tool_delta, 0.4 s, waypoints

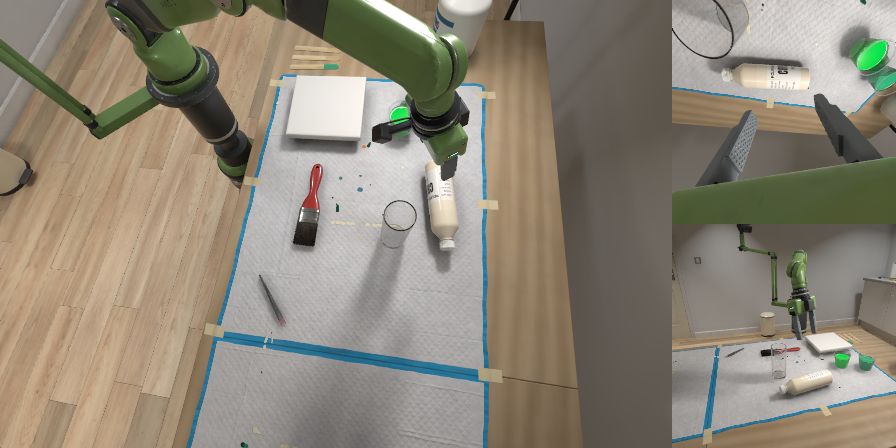R 146 501 301, 25 96 10, -34 -1 94, 76. Camera 1466, -7 94 33, 100 8 0

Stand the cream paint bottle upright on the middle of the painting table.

R490496548516523433500
